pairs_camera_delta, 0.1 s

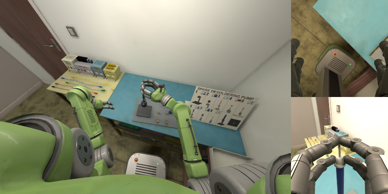R -8 -74 581, -71 -55 44, 70 -58 41, 0, tips 18 -7 147, 18 7 146, -18 14 146, -18 -14 146. L -305 100 688, 5 43 90, 87 -46 17, 126, tips 18 74 147, 18 -74 147, -18 -74 147, -18 74 147. Base. Camera 806, 0 -58 -82

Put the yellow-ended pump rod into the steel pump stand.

R: position x=+1 y=+1 z=+1 rotation rx=+0.1 ry=+0.1 rz=-0.1 thumb thumb_x=+0 thumb_y=+9 thumb_z=-4 index index_x=+0 index_y=-13 index_z=-7 middle middle_x=+0 middle_y=-14 middle_z=-6 ring ring_x=+0 ring_y=+14 ring_z=-6 | L: position x=+0 y=+0 z=+0 | base forward=+0 left=+0 turn_left=+0.0
